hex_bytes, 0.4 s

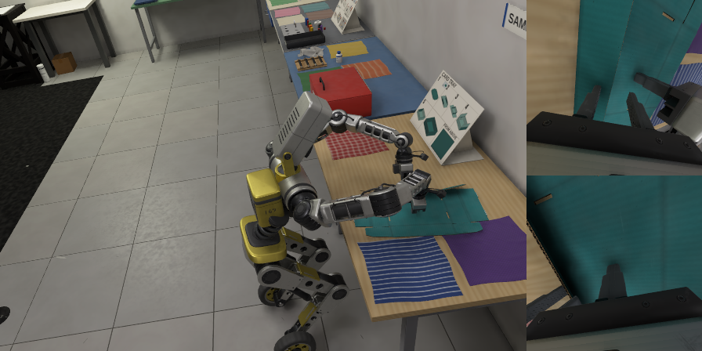R 434 1191 1250, 3 97 26, -8 26 -96, 0. L 419 1154 1331, -3 90 -43, -7 -43 -90, 46. Base. Camera 2006, -9 59 80, 99 15 0

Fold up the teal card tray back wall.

800800800800800800FFF8037E57458257F281294A800800800
